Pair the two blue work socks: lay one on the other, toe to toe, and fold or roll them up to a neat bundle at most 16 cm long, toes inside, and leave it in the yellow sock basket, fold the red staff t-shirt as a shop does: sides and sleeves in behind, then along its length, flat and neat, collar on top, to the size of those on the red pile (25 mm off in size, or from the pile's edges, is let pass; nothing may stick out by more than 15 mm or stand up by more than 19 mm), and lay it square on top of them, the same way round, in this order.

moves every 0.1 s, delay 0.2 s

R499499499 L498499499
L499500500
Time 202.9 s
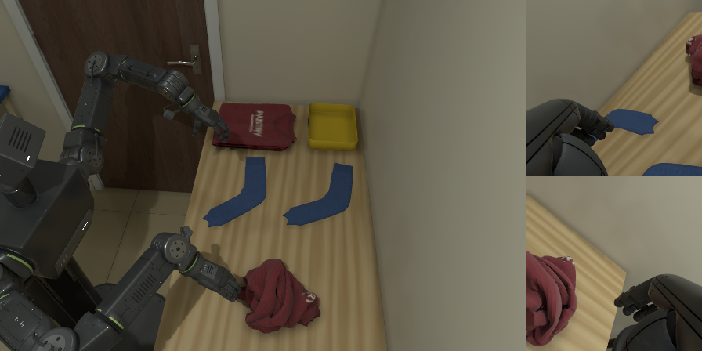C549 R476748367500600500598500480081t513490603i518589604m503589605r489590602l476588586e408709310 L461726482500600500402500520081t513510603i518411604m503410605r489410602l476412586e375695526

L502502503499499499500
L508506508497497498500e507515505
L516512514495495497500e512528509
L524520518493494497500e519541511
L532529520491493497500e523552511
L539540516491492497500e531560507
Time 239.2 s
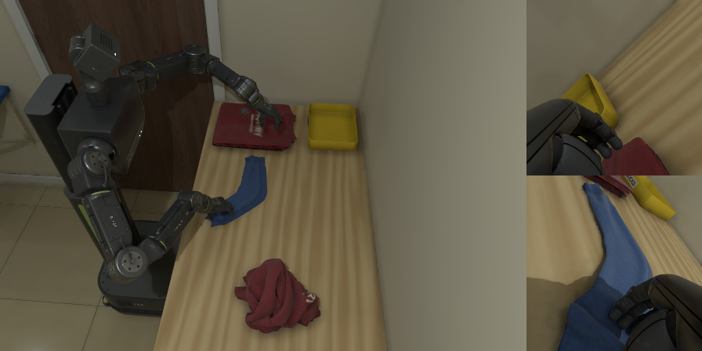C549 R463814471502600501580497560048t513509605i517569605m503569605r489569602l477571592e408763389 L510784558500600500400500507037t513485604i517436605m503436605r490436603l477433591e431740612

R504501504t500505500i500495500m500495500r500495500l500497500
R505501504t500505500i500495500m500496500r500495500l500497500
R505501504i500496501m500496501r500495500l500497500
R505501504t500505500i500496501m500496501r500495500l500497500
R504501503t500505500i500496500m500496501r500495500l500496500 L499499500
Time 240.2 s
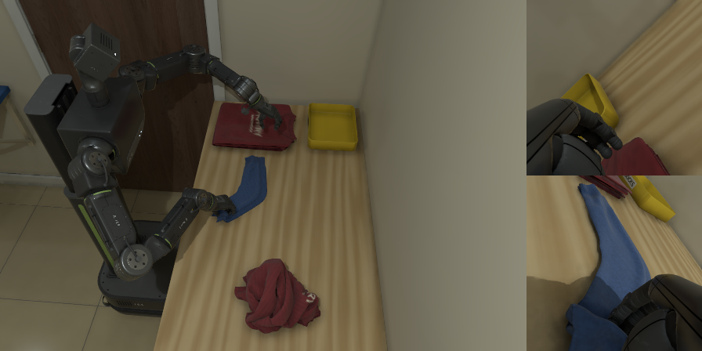C549 R467814473503600502580497560020t513521605i517553605m503553605r489554602l477561592e411764392 L510784558500600500400500507037t513485604i517436605m503436605r490436603l477433591e431740612

Rt500504500i500495500m500496500r500495500l500495500
Rt500505500i500494500m500495500r500495500l500494500
Rt500506500i500494500m500495500r500495500l500494500
R498502499i500494499r500495500l500494500
Rt500508499i500492498m500495500r500495500l501494500
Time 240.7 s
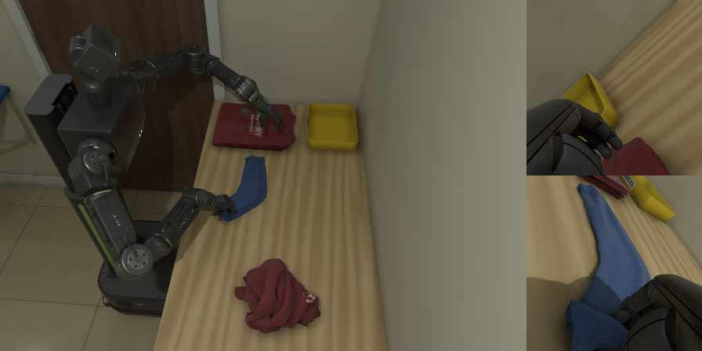C549 R467814473503600502580497560008t513527605i517547606m503547605r489547602l476553592e411764392 L510784558500600500400500507037t513485604i517436605m503436605r490436603l477433591e431740612

Rt500505499m500494500r500495500l501494500
Rt500504499i500498500r500495500l500494499
Rt501522492i499490496m500495497l500493499
Rt504537482i498482491m501492494
Rt506547470i498475486m501488492
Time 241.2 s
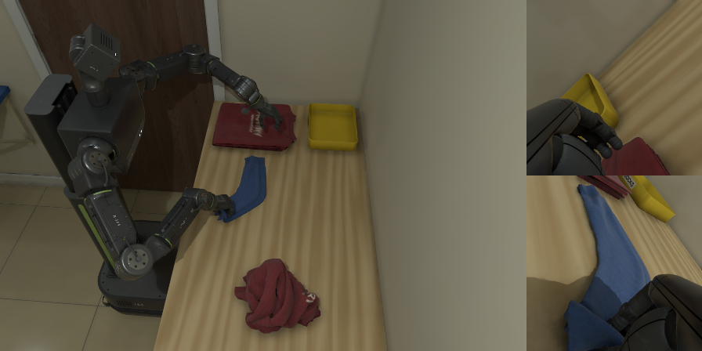C549 R467813473503600502580497560004t513527606i518544606m503543606r489540603l477544592e411764392 L510784558500600500400500507037t513485604i517436605m503436605r490436603l477433591e431740612

Rm501488493
Rt506545471i497475486
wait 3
R500499501
R501495502
R502490503499500501500
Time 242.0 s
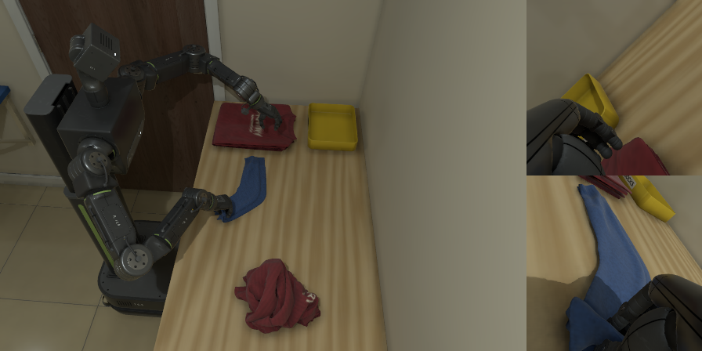C549 R467813473502600501580497560002t514530605i518544606m505544606r489539603l477540591e411764392 L510784558500600500400500507037t513485604i517436605m503436605r490436603l477433591e431740612

R503486504
R504483505499500501500
R504483506499500502500
R507482508499500502500
R511482510498500503500
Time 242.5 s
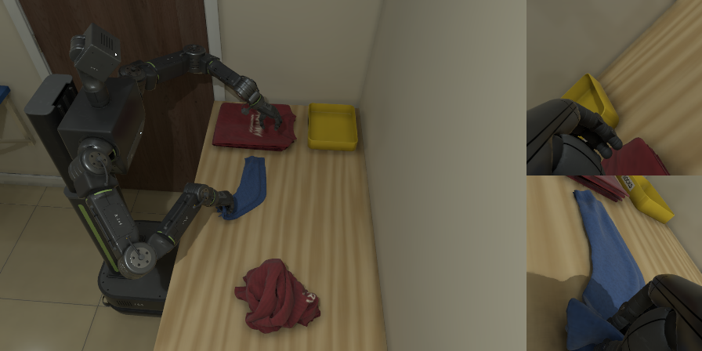C549 R468808475501600500580499560001t514531605i518545606m505544606r489539602l477540591e415763394 L510784558500600500400500507037t513485604i517436605m503436605r490436603l477433591e431740612

R515482513498500503500
R518482515497500503500
R518483514498500503500
R516486513498500503500
R510490508
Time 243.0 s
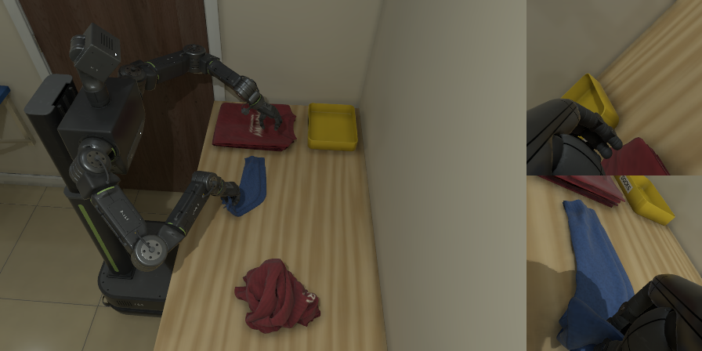C549 R475801480496600497580505560001t514531605i518545606m505544605r489539602l477540591e424761400 L510784558500600500400500507037t513485604i517436605m503436605r490436603l477433591e431740612

R504495504e509495506
hold
hold
hold
hold
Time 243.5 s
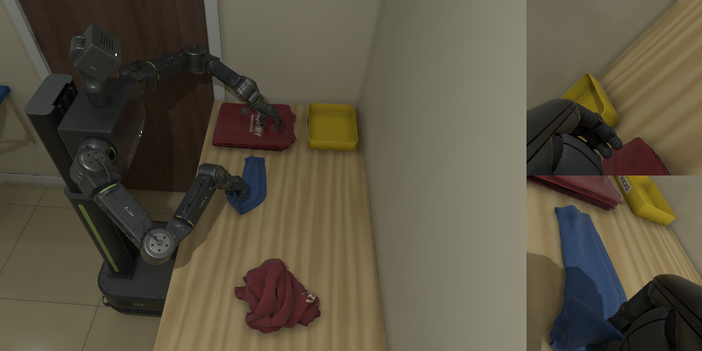C549 R477799482494600496580507560001t514531605i518544606m505544605r489539602l477540591e427760403 L510784558500600500400500507037t513485604i517436605m503436605r490436603l477433591e431740612

R506501505499500501500
R512504510498500503500
R517506515497499504500
R519508516496500504500e521494524
R517509515497500503500e520491521
R514511512498500503500e516492518
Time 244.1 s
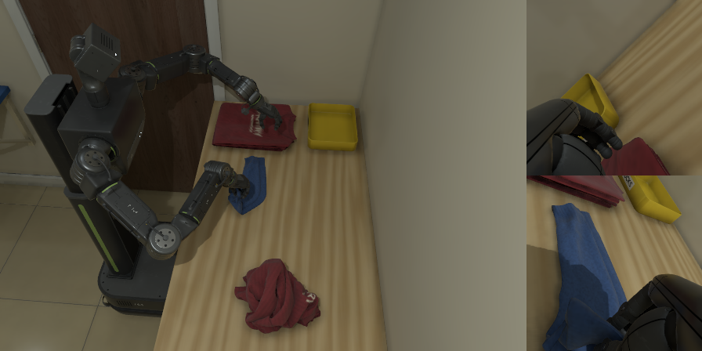C549 R483801487490599492579513560001t514531605i518544606m505544605r489539602l477540591e433759409 L510784558500600500400500507037t513485604i517436605m503436605r490436603l477433591e431740612

R511513510498500502500
R509515508
R508514507499500501500
R507513506
R504509504
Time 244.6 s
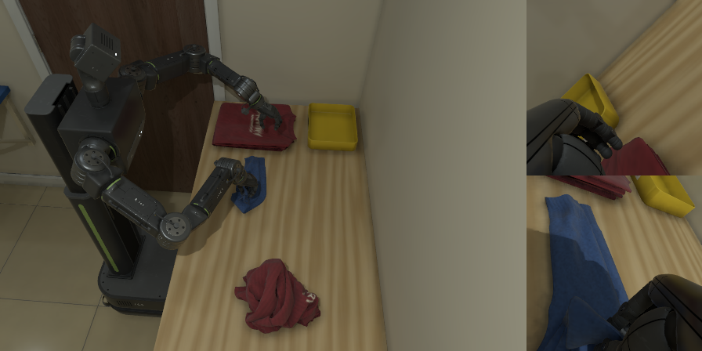C549 R488807491486599490579517559001t514531605i518544606m505544605r489539602l477540591e437758416 L510784558500600500400500507037t513485604i517436605m503436605r490436603l477433591e431740612

hold
hold
hold
hold
R499499499t504539476i497478488m499490494r500502500l499503501
Rt501518491i499496497m499503499r499513502l497511502
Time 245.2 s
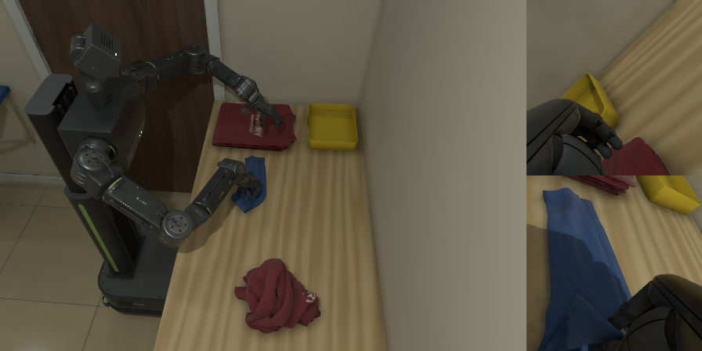C549 R489809492486598490579517559001t514531605i518544606m505544605r489539602l477540591e438759418 L510784558500600500400500507037t513485604i517436605m503436605r490436603l477433591e431740612

Rt499491499i500517501m500516500r500522501l498524502
Rt498480500i499525500m501519500r500526500l500524500
Rt498475500i499522498m501518500r501517499
Rt499484500i500511498m500512500r501509499
Rt500494500i500501499m500506500r501504499l502505499
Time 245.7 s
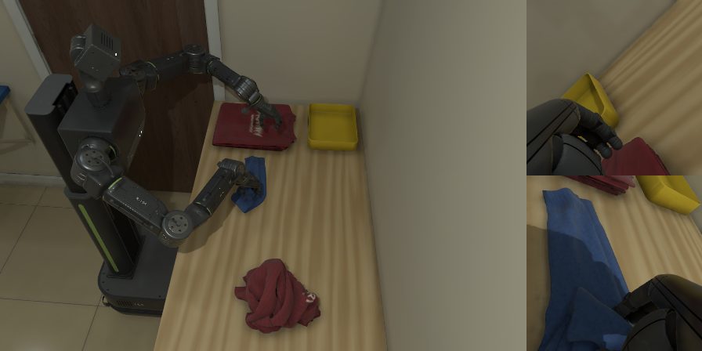C549 R489809492486598490579517559036t513516605i518567606m503562605r489565603l475565593e438759418 L510784558500600500400500507037t513485604i517436605m503436605r490436603l477433591e431740612

Rm500502500
Rt500501500
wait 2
R499496499
R498492499501500498500
R498488499502500497500
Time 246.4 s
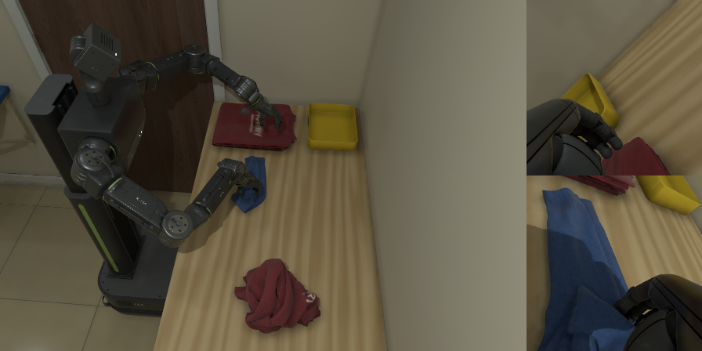C549 R489809492486598490579517559044t512511604i518568605m503568605r490568602l477570592e438759418 L510784558500600500400500507037t513485604i517436605m503436605r490436603l477433591e431740612

R498485499502500497500
R498484498503500497500
R497482498503500496500
R494481494503500496500
R489480489503500495500
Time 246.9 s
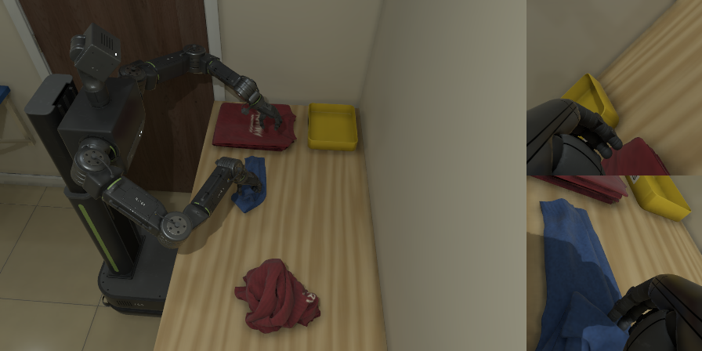C549 R488804492490599492579513560044t512511604i518568605m503568605r490568602l477570592e437758415 L510784558500600500400500507037t513485604i517436605m503436605r490436603l477433591e431740612

R482480482504500495500
R477480477504500495500
R476481476504500496500
R478484478503500497500
R485489485502500498500
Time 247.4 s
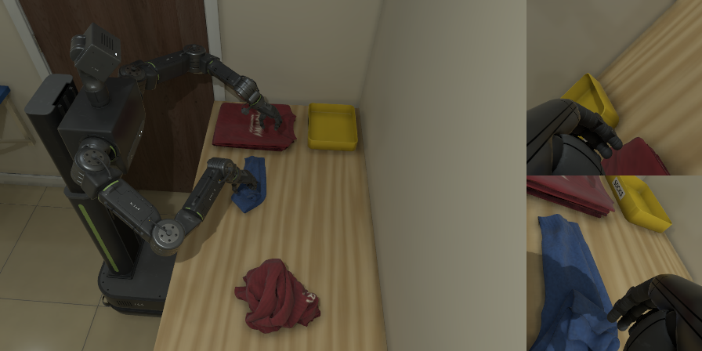C549 R483795486498600498580503560044t512511604i518568605m503568605r490568602l477570592e431756404 L510784558500600500400500507037t513485604i517436605m503436605r490436603l477433591e431740612

hold
hold
hold
hold
R500507499503499496500t500504500i500496500m500495500r500495500l500496500
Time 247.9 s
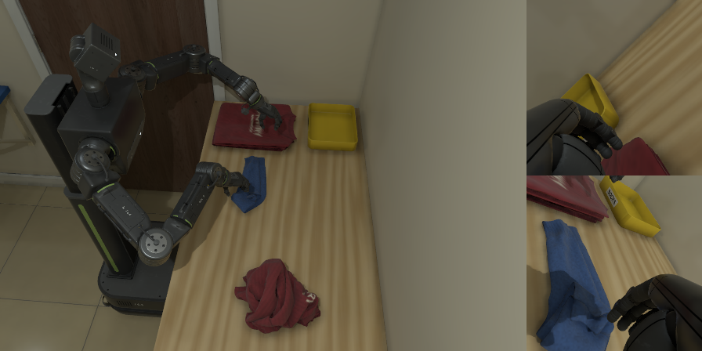C549 R479792481500600500580500560044t512511604i518568605m503568605r490568602l477570592e427755399 L510784558500600500400500507037t513485604i517436605m503436605r490436603l477433591e431740612

R502515498506498492500t501511499i500494500m500497500
R504524496509497488500t500502500i500498500r500498500l500499500
R505528495511497486500t500507499i500496499m500498499r500499500l500498500
R504529496511497486500t500498501i501500500m500498500l500499500
R503528496509497488500i500500501
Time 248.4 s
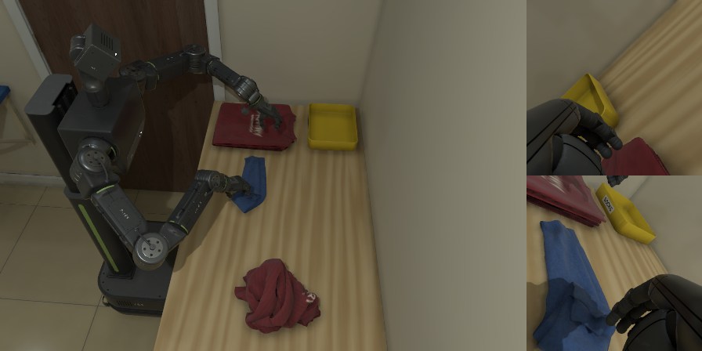C549 R481800481513599511577483562033t513518604i518562605m503564605r490565602l477566592e421760396 L510784558500600500400500507037t513485604i517436605m503436605r490436603l477433591e431740612

R502525498506498492500i500501501e486512498
R501521499504499495500
R501518500503500497500
R501516501
R500514501501500498500
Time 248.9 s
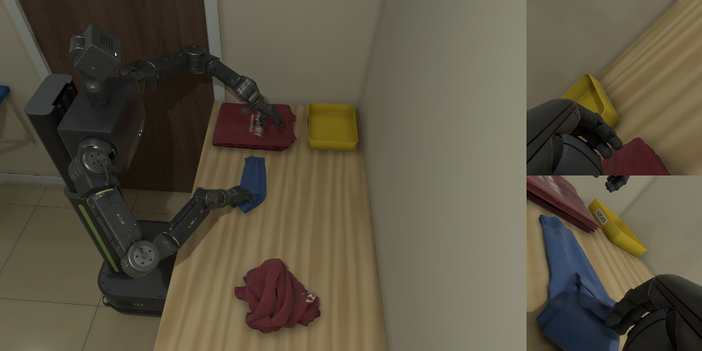C549 R482809481522596519573471562035t513516605i518563606m503563605r490564602l477566592e415765395 L510784558500600500400500507037t513485604i517436605m503436605r490436603l477433591e431740612

R500511501
R500507500
hold
R499503500
hold
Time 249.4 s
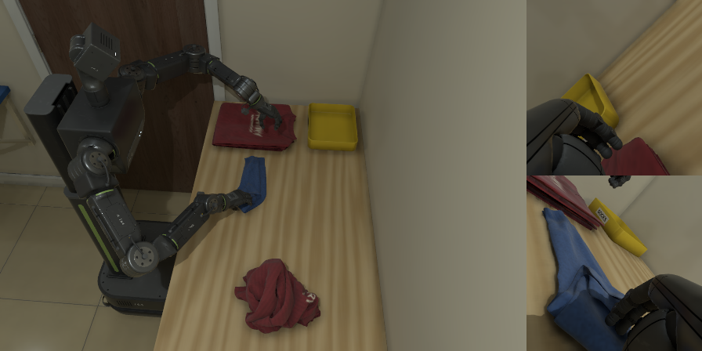C549 R483812481524595519573469561034t513516605i518563606m503563605r490564602l477566592e414767396 L510784558500600500400500507037t513485604i517436605m503436605r490436603l477433591e431740612

Rt499498499
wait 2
R501502501t500502501i500494500m500496500r500496500l500497500
R502502502t500503501i500493499m500495500r500495500l500496500
R503502503i500493499m500495500r500495500l500496500
R503503503t500504500i500493499m500495500r500495500l500496500
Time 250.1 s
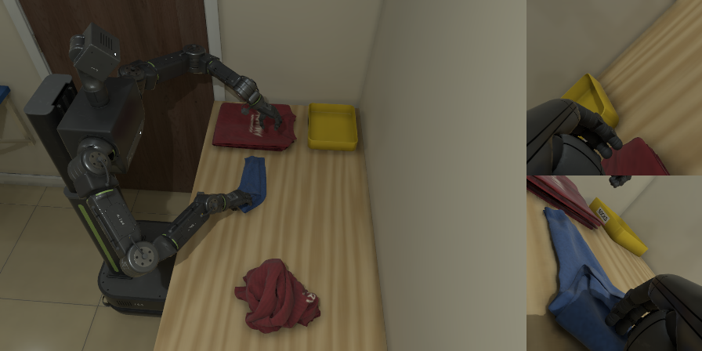C549 R483813481523595519573470562032t513517604i518560606m503561605r490562602l477564592e414768397 L510784558500600500400500507037t513485604i517436605m503436605r490436603l477433591e431740612

R504503503t500503500m500495500r500495500l500495500
R503503503t500503500i500496500m500495500r500495500l500495500
R503502503t500503500i500496500m500495500r500495500l500495500
R503502503m500495500r500495500l500495500
R502502502t500503500i500496500m500495500r500495500l500495500
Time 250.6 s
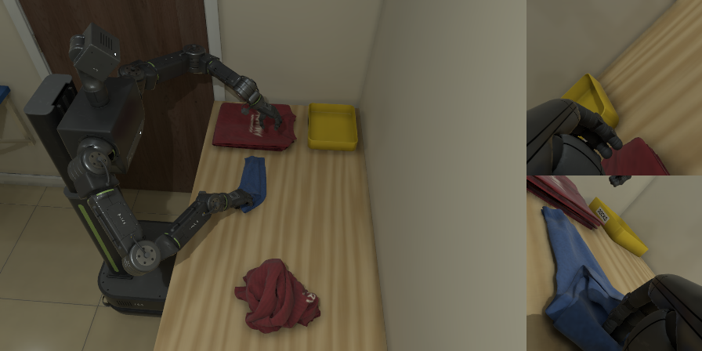C549 R484813482523595519573470562018t513522604i518552605m503553605r490554602l477557592e415768398 L510784558500600500400500507037t513485604i517436605m503436605r490436603l477433591e431740612

Ri500496500m500495500r500495500l500495500
Rt500503501m500495500r500495500l500494500
Rt500504501i500496501m500494500r500495500l500494500
Rt500504500i500495500m500494499r500495500l500494500
Rt500507500i500493499m500493499r500495500l500494500
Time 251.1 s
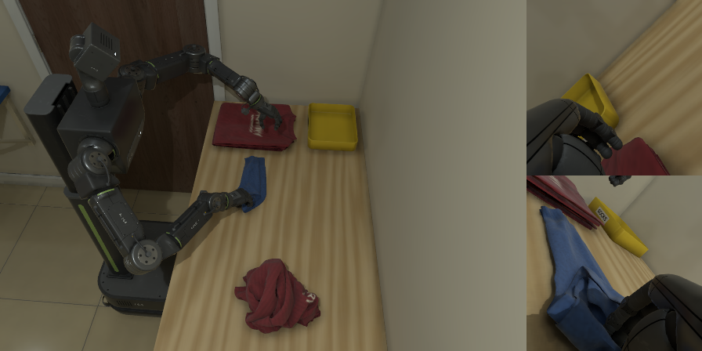C549 R485813483524595519573469561009t513525605i518547606m503547606r490546602l476548592e416768399 L510784558500600500400500507037t513485604i517436605m503436605r490436603l477433591e431740612

Rt500508500i500492498m500493499r500495500l501494500
Rt500506499m500495499r500495500
Rt501514496i499491497m501494497
Rt502526490i498485494m501491495
Rt504536483i497480491m501488494
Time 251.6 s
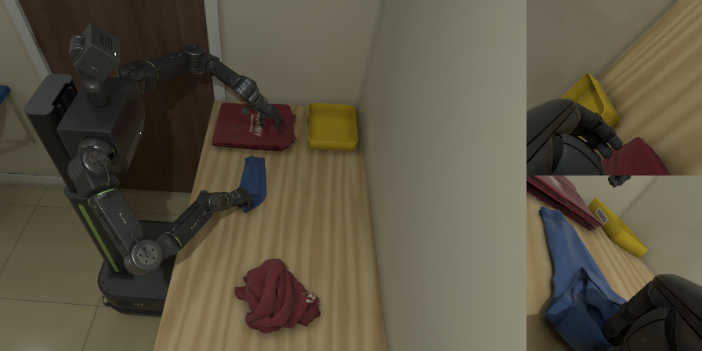C549 R485813483524595519573469561005t513526606i519543606m503543607r490539603l477540592e416768399 L510784558500600500400500507037t513485604i517436605m503436605r490436603l477433591e431740612

hold
Rm501488494
hold
hold
hold
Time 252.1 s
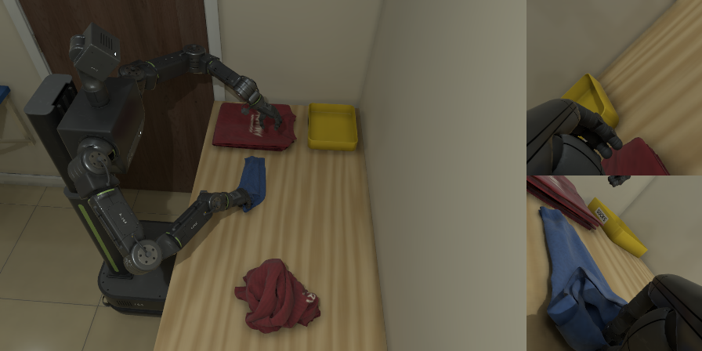C549 R485813483524595520573469561003t512527606i517542605m503542606r490539603l477540592e416768399 L510784558500600500400500507037t513485604i517436605m503436605r490436603l477433591e431740612

hold
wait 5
R500499500500500501500
R500495500499499502500
R501490501498498502500
R501486502498496503500
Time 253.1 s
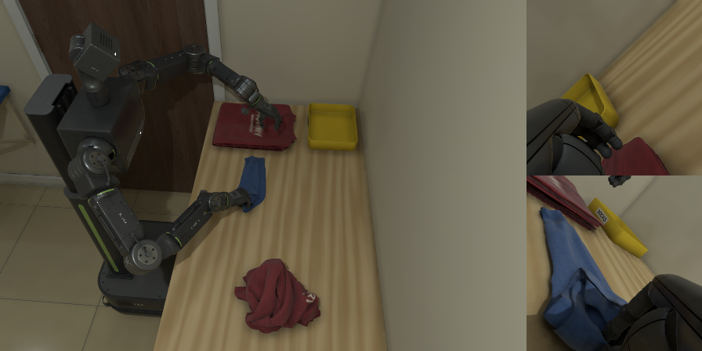C549 R485812483523596519573470562003t512527606i517542605m502542606r490539603l477540592e416768399 L510784558500600500400500507037t513485604i517436605m503436605r490436603l477433591e431740612

R501483503498496503500
R501482504497495504500
R502481507496493504500
R504481510495491505500
R506481513494489506500
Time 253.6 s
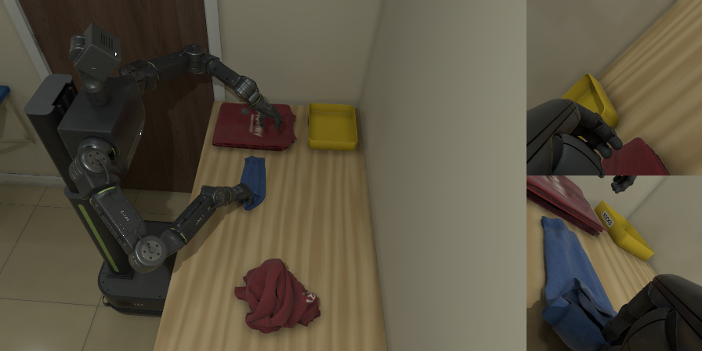C549 R486806485517597517570476567003t512527606i518542605m502542606r490539603l477540592e422762399 L510784558500600500400500507037t513485604i517436605m503436605r490436603l477433591e431740612

R508481516493487507500
R508483519492485507500t504536483e533474521
R508486520491484506500
R508491520491484505500
R507496520491484505500
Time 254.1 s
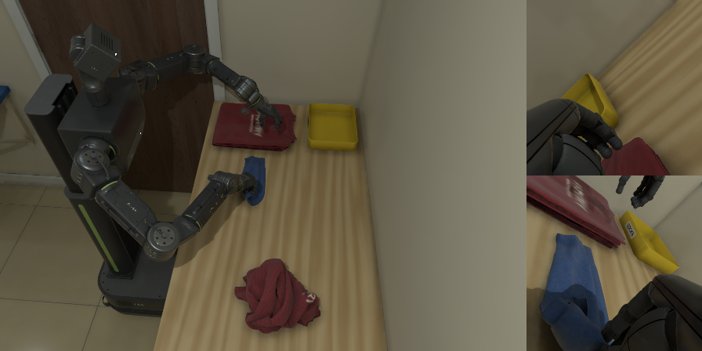C549 R489800491506599508557490582002t513527606i517542605m502541606r490539603l477540592e434752405 L510784558500600500400500507037t513485604i517436605m503436605r490436603l477433591e431740612

R506499521491483505500
R506501521491483505500
R505502520491484504500
R504503519492485503500i498481491
R502505518492487502500
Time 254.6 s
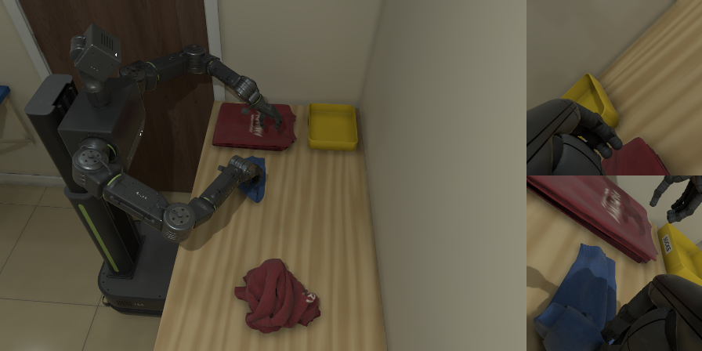C549 R492799500498600495536505593002t514527606i517542605m502540606r490538603l477540592e443748419 L510784558500600500400500507037t513485604i517436605m503436605r490436603l477433591e431740612

R502507517493489502500
R501509516493491501500
R501511515494492501500
R501511513494493500500
R500510510495494500500
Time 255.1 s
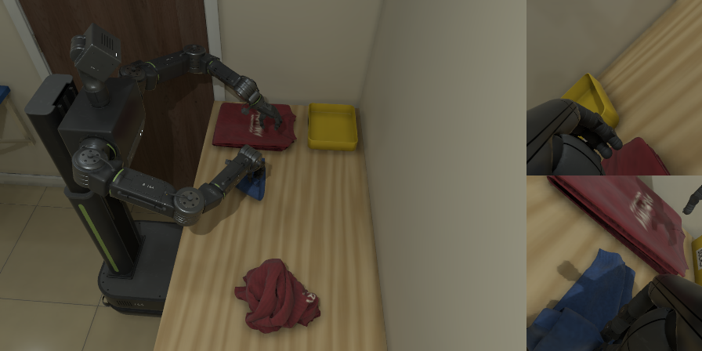C549 R493803507496599484520516597002t515527606i518542605m502540605r490538603l477540592e448748432 L510784558500600500400500507037t513485604i517436605m503436605r490436603l477433591e431740612

R500506506497496500500
R499503502
R499501500500499500500
hold
hold
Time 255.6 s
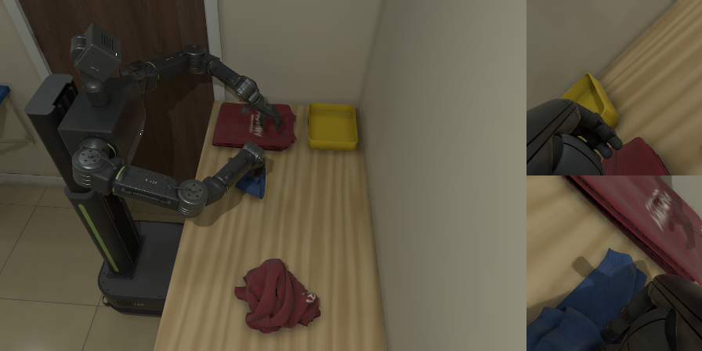C549 R493806510497598480514521597002t515527606i517541605m502540605r490538603l477540592e449748438 L510784558500600500400500507037t513485604i517436605m503436605r490436603l477433591e431740612

hold
R499502501500499500500
R499505503500498500500
R499507505500497500500
R499507505
R499505504500498499500
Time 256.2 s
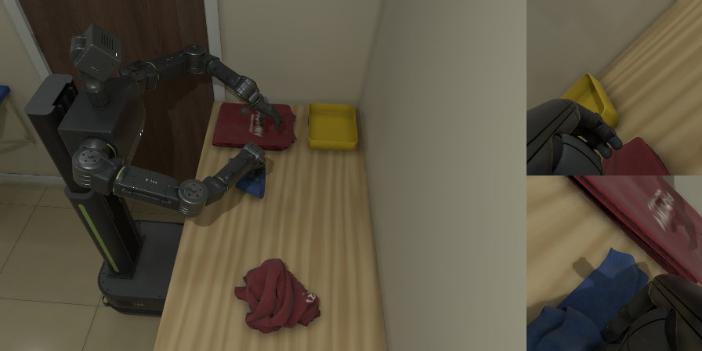C549 R494807511497598479512521597001t515527606i517541605m502540605r490538603l477540592e449749439 L510784558500600500400500507037t513485604i517436605m503436605r490436603l477433591e431740612

hold
hold
R499500499500500500500
hold
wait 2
Rt501534484i498483492m502493496r500501500l499501500
